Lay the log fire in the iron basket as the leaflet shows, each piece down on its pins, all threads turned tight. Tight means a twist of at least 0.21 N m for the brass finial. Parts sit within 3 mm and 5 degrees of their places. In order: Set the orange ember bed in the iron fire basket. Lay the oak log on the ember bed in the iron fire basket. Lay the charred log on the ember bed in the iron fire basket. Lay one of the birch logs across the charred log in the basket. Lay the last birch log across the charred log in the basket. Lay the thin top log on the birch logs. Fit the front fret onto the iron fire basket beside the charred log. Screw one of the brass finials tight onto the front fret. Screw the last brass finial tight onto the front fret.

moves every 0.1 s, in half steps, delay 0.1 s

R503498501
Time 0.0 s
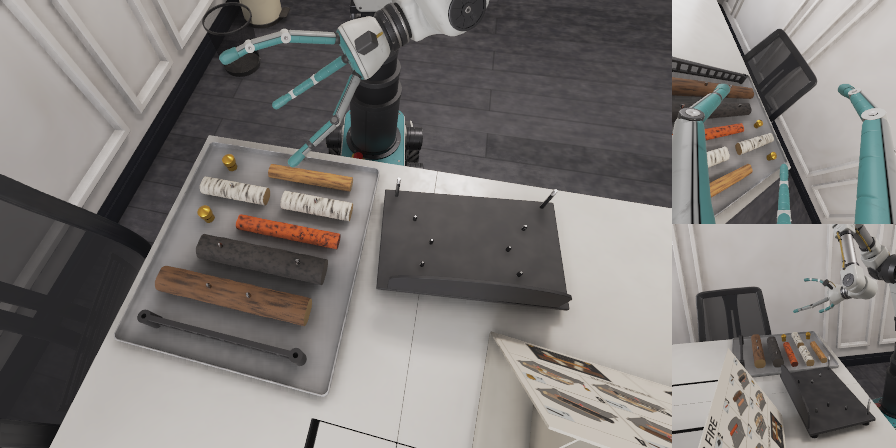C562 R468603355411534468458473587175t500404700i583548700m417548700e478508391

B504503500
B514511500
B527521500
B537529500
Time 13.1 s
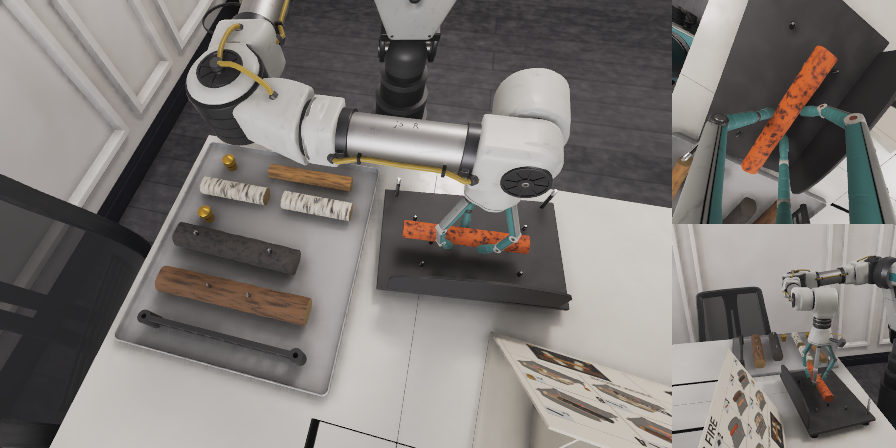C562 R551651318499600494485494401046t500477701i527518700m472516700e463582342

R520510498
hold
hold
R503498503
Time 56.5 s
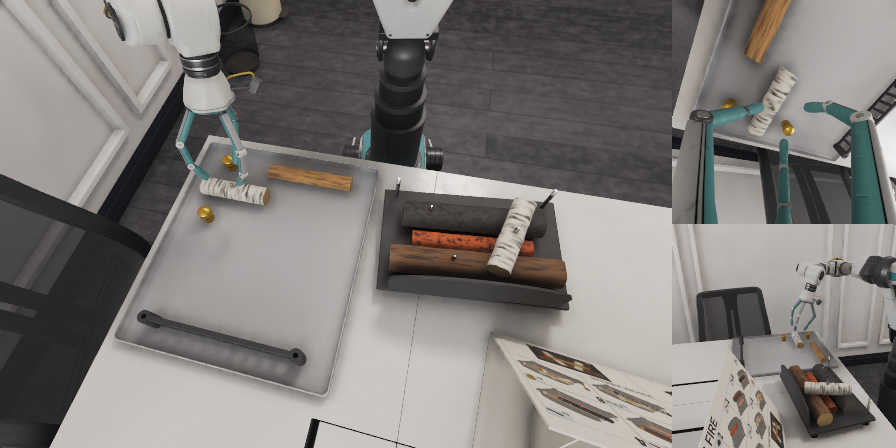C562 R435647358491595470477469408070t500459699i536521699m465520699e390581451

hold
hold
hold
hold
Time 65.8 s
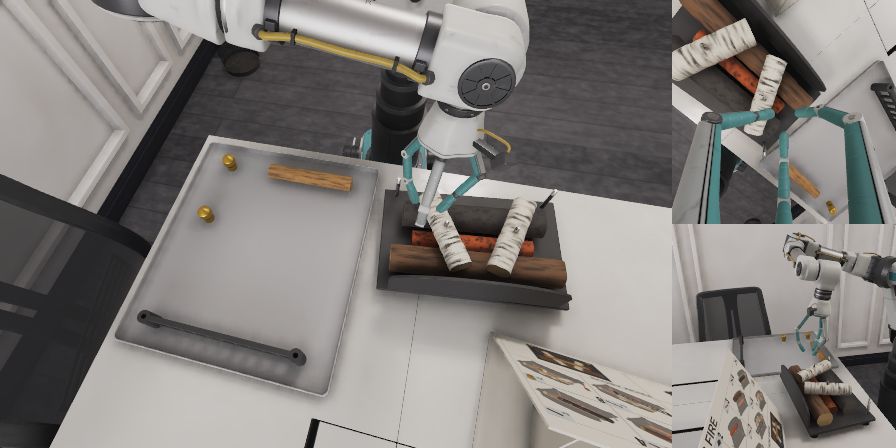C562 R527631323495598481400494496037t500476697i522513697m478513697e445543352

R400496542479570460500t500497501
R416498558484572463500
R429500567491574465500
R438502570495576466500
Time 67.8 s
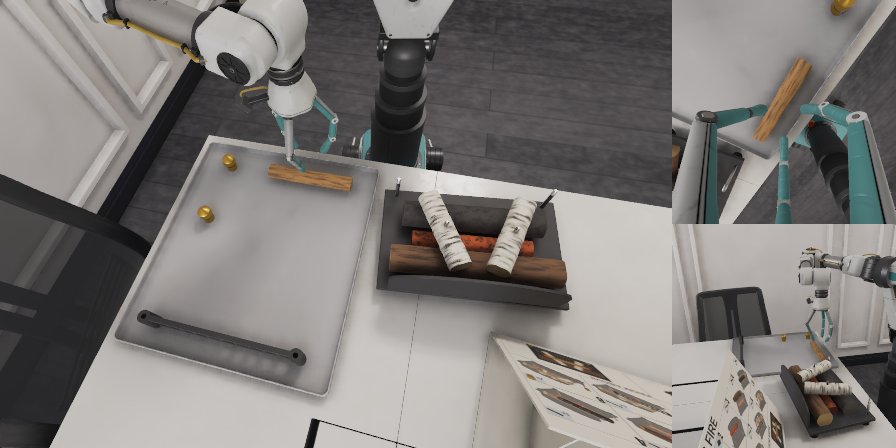C562 R476649369502600501525499597058t500465700i530518699m470517700e394564402

R503500501
hold
hold
R504524492506500500500e505502488
R504550486515500500500
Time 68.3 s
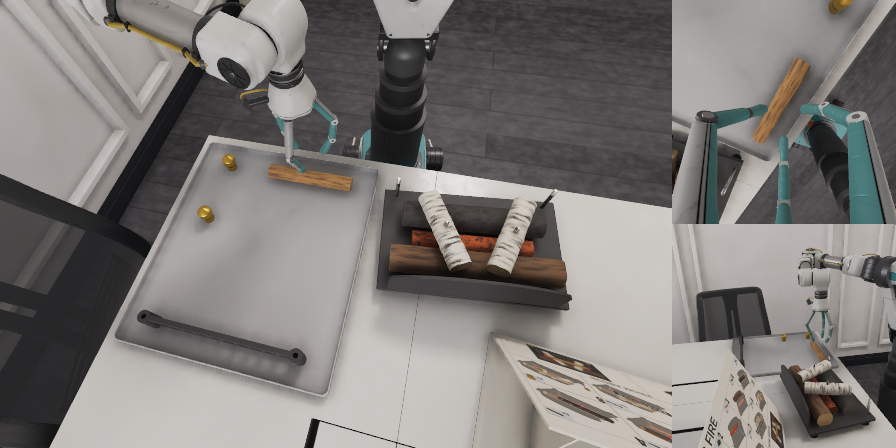C562 R476650369502600501525498597058t500465700i530518699m470517700e394564402

R504574486518500498500
R501578491516500499500
R501568497
R501550502
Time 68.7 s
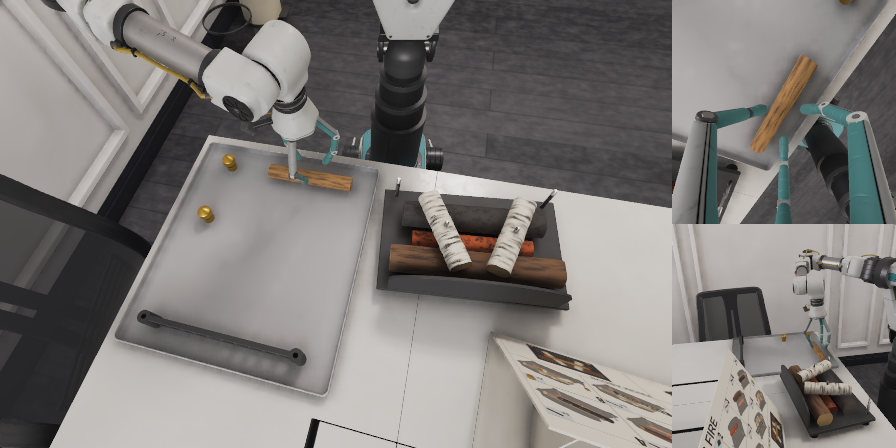C562 R476660368503599510525489596058t500465700i530518699m470517700e397567396

R503530501
hold
R503504501
hold
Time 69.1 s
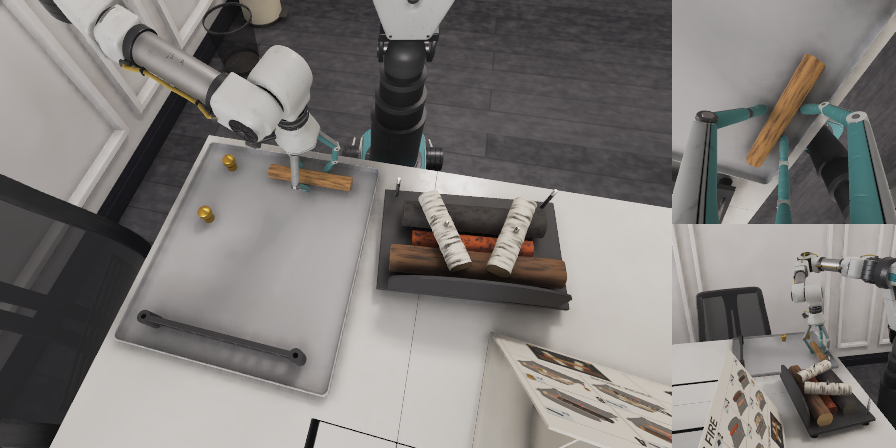C562 R476665368503599511525488596058t500465700i530518699m470517700e397569395

hold
hold
Rt500516500i495497500m505497500
hold
Rt500515500
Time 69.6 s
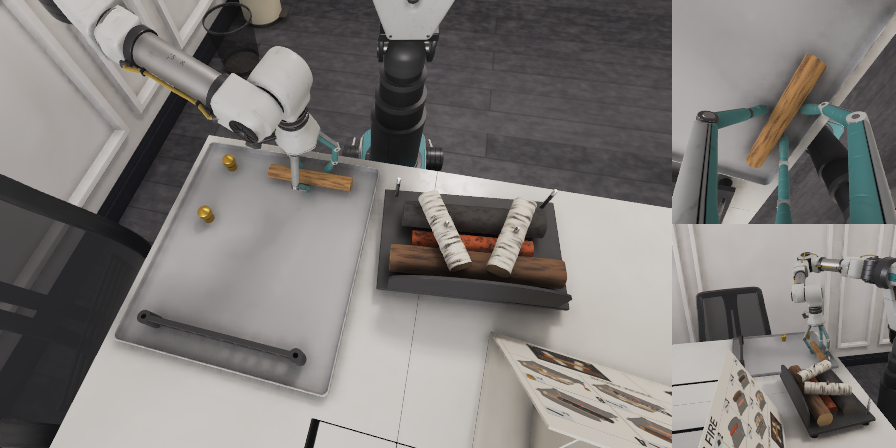C562 R476666368503599511525488596048t500474700i528516699m472516700e397569395

Rt500518498i496496500m504497500
Rt500519497i494493500m506494499
Rt500522494i492489499m508489498
Rt500525491i490483497m510483496
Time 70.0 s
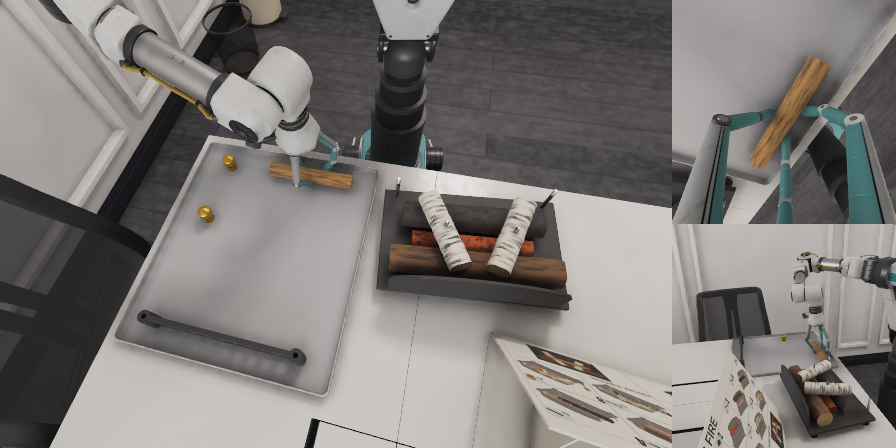C562 R476666367503599511525488596045t500480702i527520701m473520700e397569395

Ri488478495m511478495
Rt500525491i488475494m512474494
hold
hold
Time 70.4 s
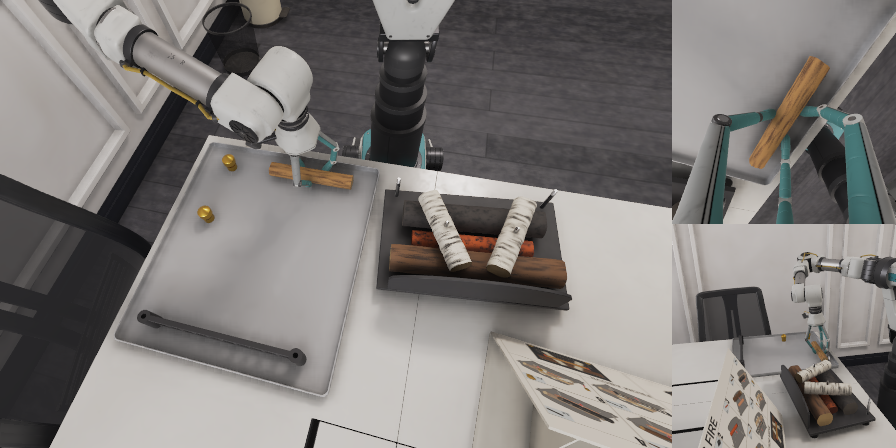C562 R476666368503599511525488596043t500480701i526518700m473518700e397569395

R503482501
R503462501
R508430499
R515404495e499462509
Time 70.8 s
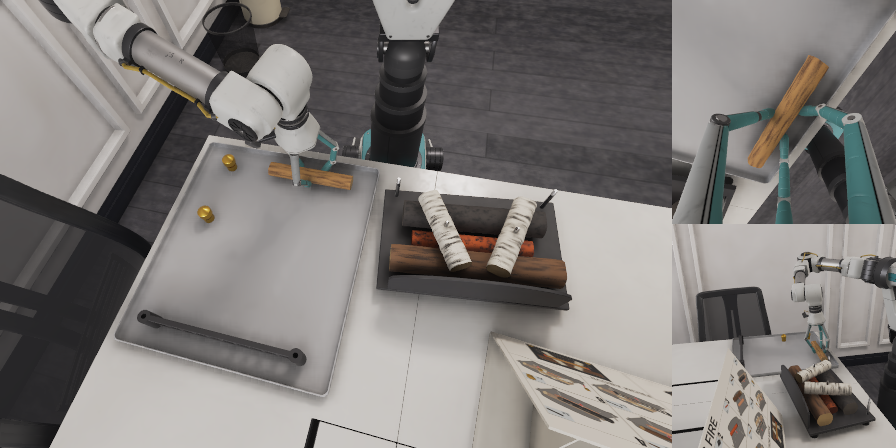C562 R476664367503599511525488596043t500478702i526516700m473516700e397568395

R531384486e511450488
R550376474500498500500e528440462
R573384460502496499500
R591398450
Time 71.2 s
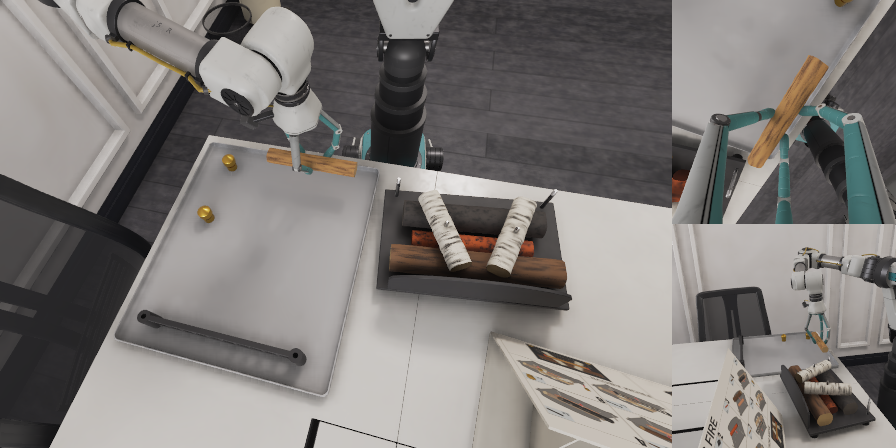C562 R479648365503599511525489596043t500478702i526516700m473516700e398561393

R607418441502496499500
R618434435500494500500
R625454431500494500500e602462392
R628468428500492500500e612470395
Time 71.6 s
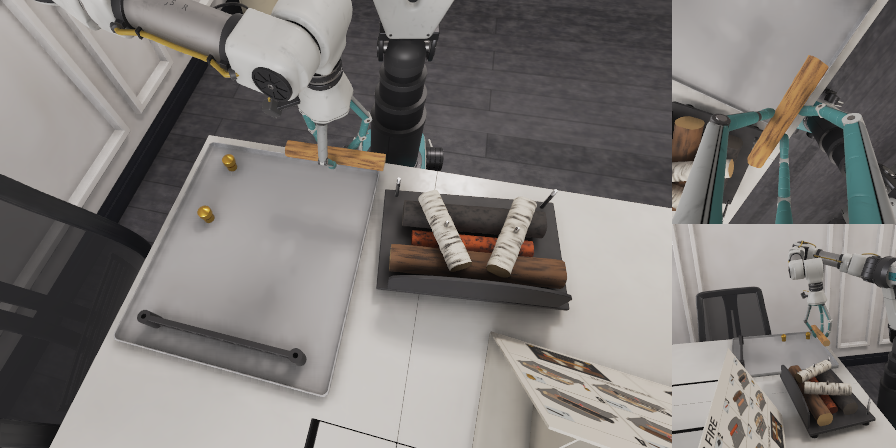C562 R494634357503599512523488597043t500478702i526516700m473516700e410553377

R630480427e616480402
R632488427498494501500e618488410
R632494427497494499500e621492419
R631496425497494499500
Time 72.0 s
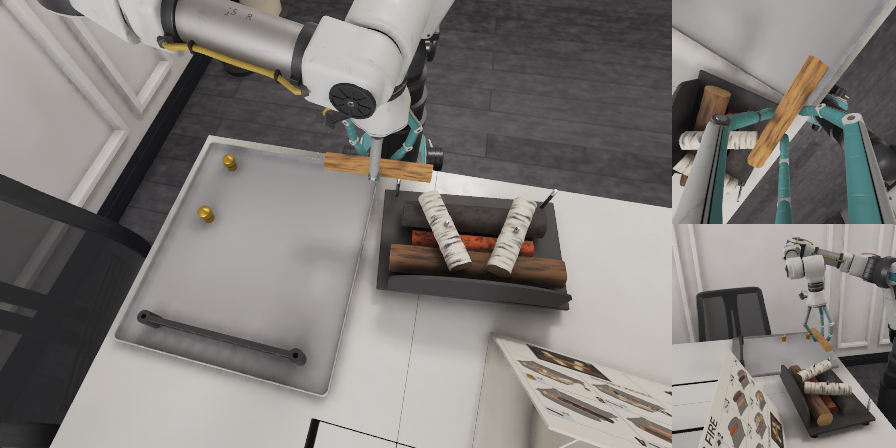C562 R513631345501599513520487597043t500478702i526516700m473516700e428548361

R632498427497494499500
R632502427
R630504427499496498500
R622504430
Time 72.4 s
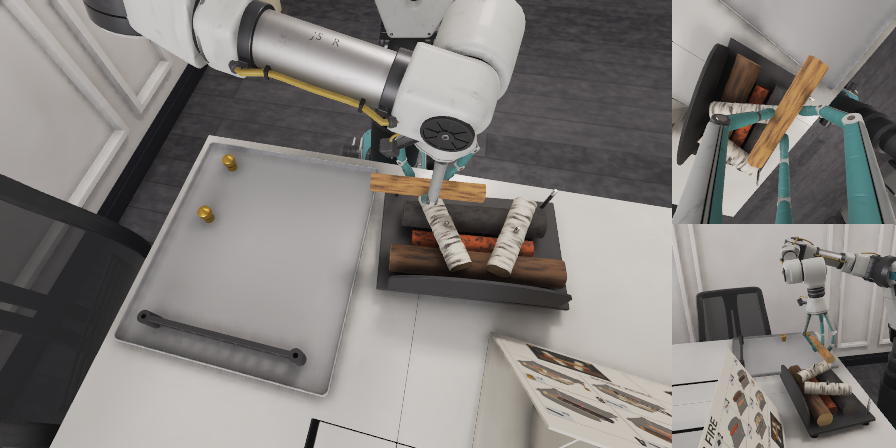C562 R533631333501599512516488598043t500478702i526516700m473516700e448548349

R605504441497498499500
R582504455
R555508470
R534512483
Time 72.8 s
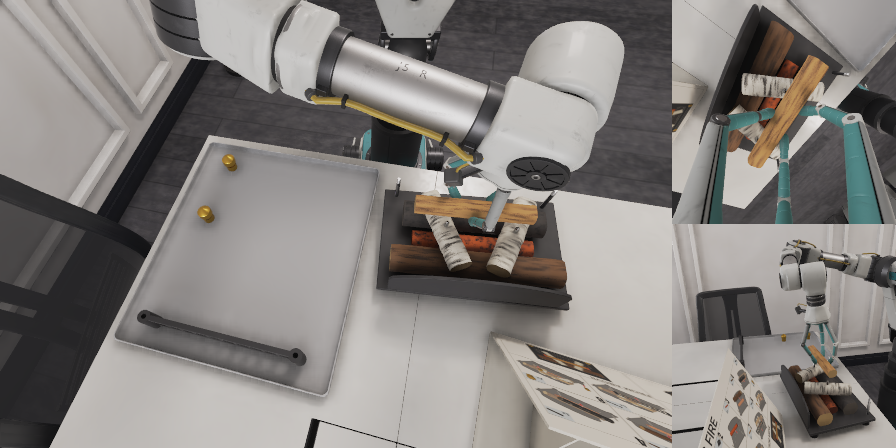C562 R550632322501599512515488598043t500478702i526516700m473516700e466550343

hold
R508506498
hold
hold
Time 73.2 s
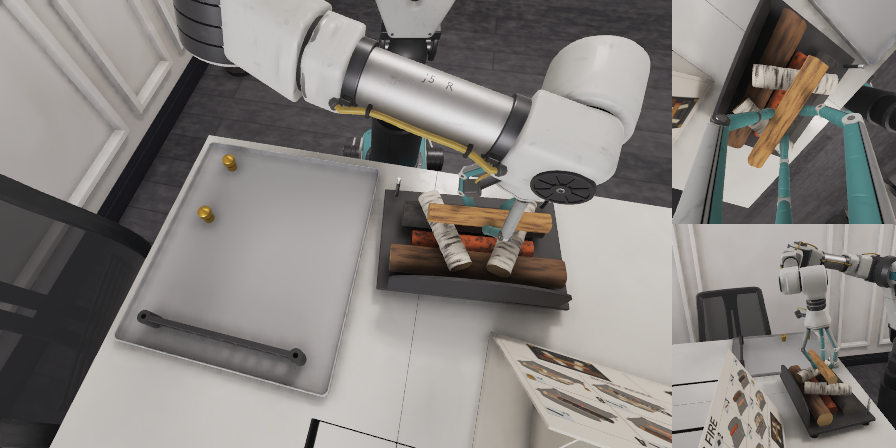C562 R554633320501599512515488598043t500478702i526516700m473516700e470552342

R503498501
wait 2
R503504501498498501500
R503510503
R501518504
R501520504498498501500
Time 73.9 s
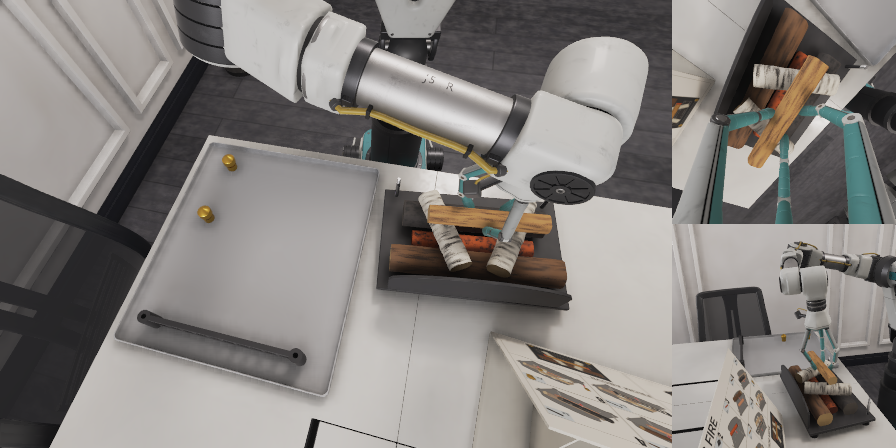C562 R555634320501599511514489598043t500478702i526516700m473516700e470552342

R501522502
R503520501
R503518501
R503514503
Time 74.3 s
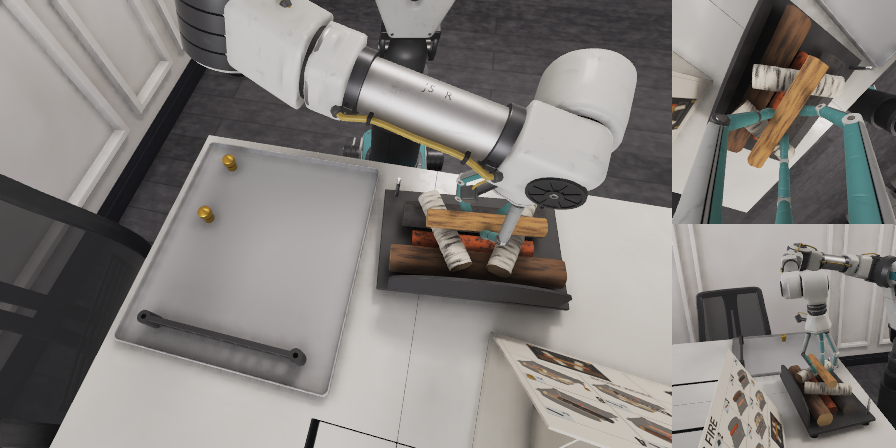C562 R554638320501599510514490598043t500478702i526516700m473516700e470553342

hold
hold
R503500501
hold
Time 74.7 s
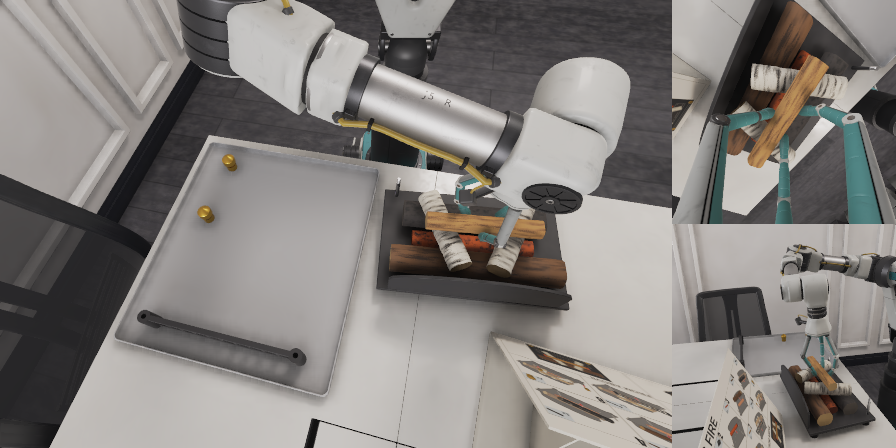C562 R555640320501599510514490599043t500478702i526516700m473516700e471554342

hold
Rt500484500i515509500m485509500
Rt500486499i518510500m482510500
Rt500486499i519511500m481511500
Rt500488498i507504499m494504499
Rt500497499i496498499m504498499
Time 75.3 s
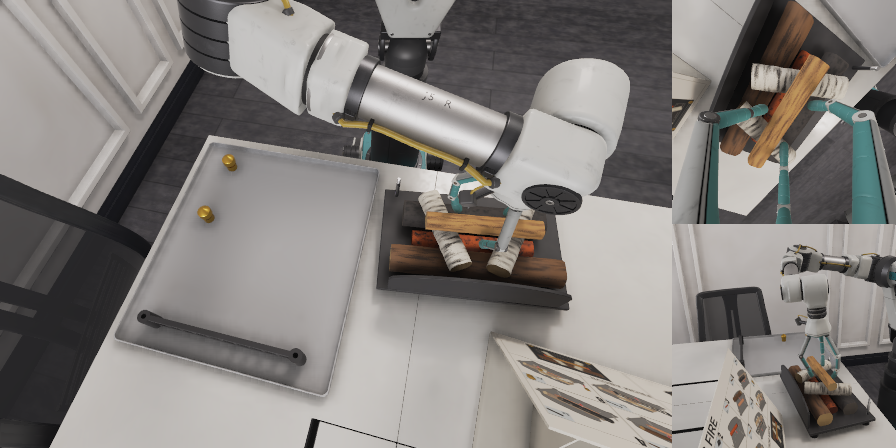C562 R555640320501599510514490599078t500464701i543526700m457525700e471555342

Rt500502500i493495500m507496500
Rt500506500i494496500m506496500
hold
hold
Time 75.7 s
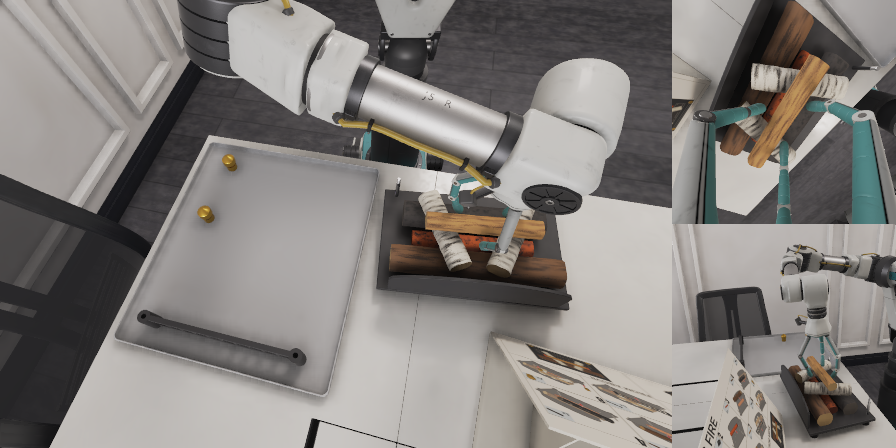C562 R555640320501599510514490599071t500462700i538522700m462522700e471555342

Ri499499500
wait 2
R501470502t500506500i495497500m505497500
R499442503498500501500t500511500i491495500m510495500
R483432499483500499500t500505500i489494500m510494500
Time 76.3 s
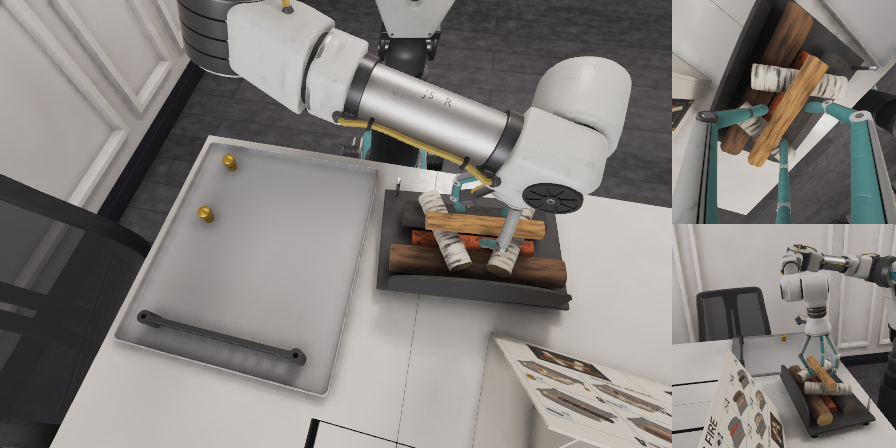C562 R555638320501599510514490599061t500468700i534520700m466520699e471554342

R461444498468502498500t500504500i490494500m510494500
R443464493455502497500t500511497i488493497m512493497e422436533
R434476491451502497500t500502500i499499500m501500500e415440537
R429486489451502497500t500503499i495497499m505498499e420448540
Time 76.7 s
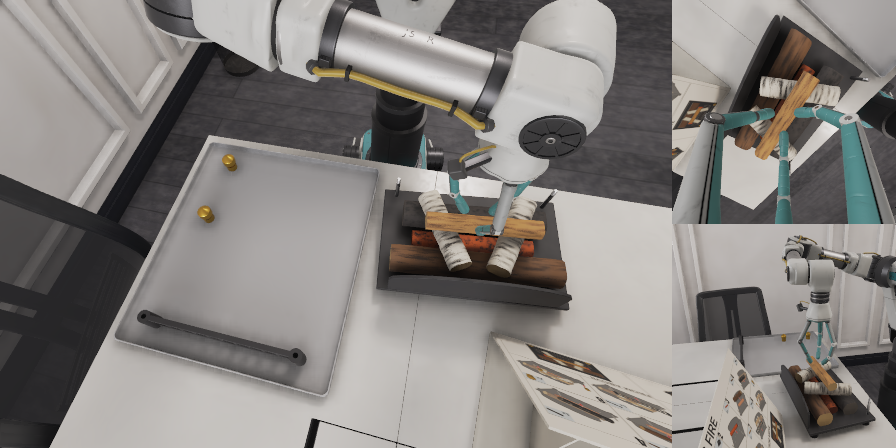C562 R549630318502600494514506599031t500480698i519511698m480511698e464546345

R427490488451502497500t500495501i502501501m498501501
R424492486451502497500t500497501m499500501
R422494487449502497500
R420496486451502497500
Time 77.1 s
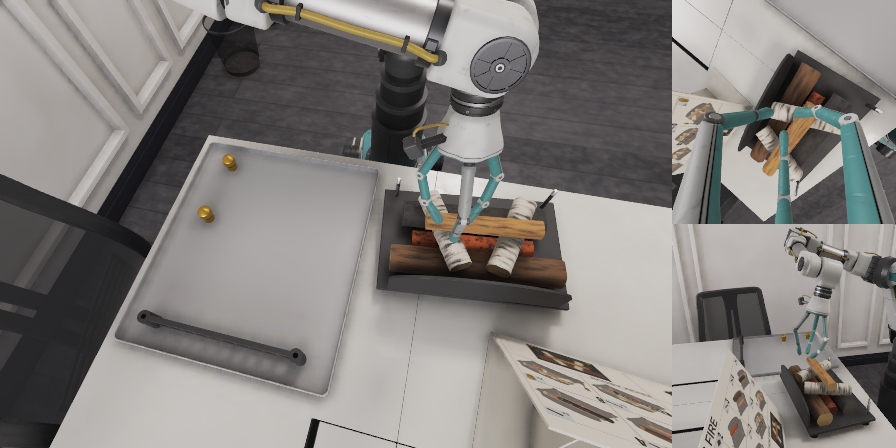C562 R537628314504595468516532594037t500475699i521512699m478512699e451538351

R419498484450502495500
R414500481450502495500e422494546
R410500480450502495500e418504547
R405502478450502495500e419512549
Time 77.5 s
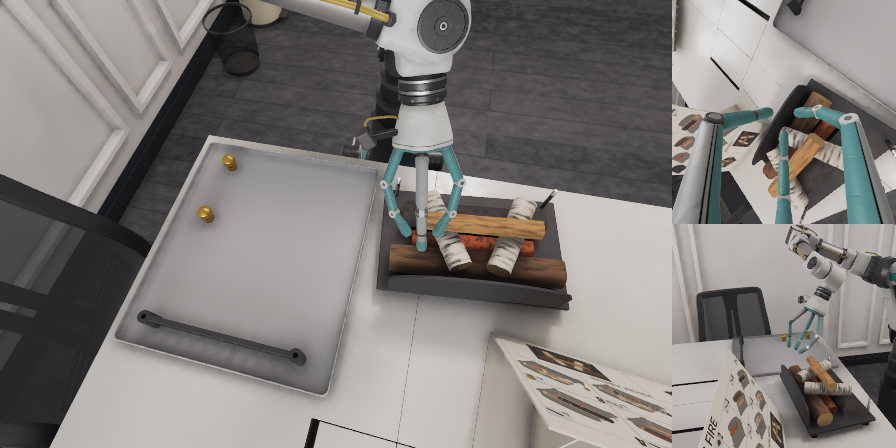C562 R524628309505582443518555582038t500474700i521512699m478512700e439535358

R400500475450502495500
R391502474455502496500
R383502468460502494500e388552577
R373500465472502496500e380544599
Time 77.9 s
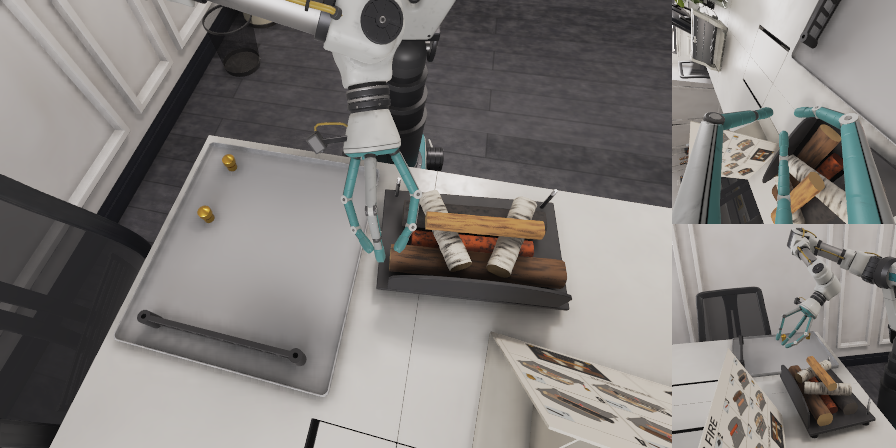C562 R507627304507565424520573565038t500474700i521512699m478512700e426538367

R368500460487502498500e387532614
R367498456506502500500
R366498454524504503500e417520610
R369496449537506503500e434530590
